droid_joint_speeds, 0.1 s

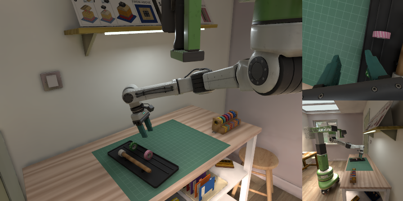R joints 4 73 -96 80 78 -99 26, 825 244 104, -12 -28 -95, -79 61 -8, 53. Torso joints 492. Base. Camera -29 368 582, 93 -17 -33, -20 -98 -5

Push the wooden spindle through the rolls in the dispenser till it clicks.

[-0.25, -0.15, 0.29, -0.20, -0.03, 0.20, 0.62, 0.43, 0.000, 0.000, 0.000, 0.00]
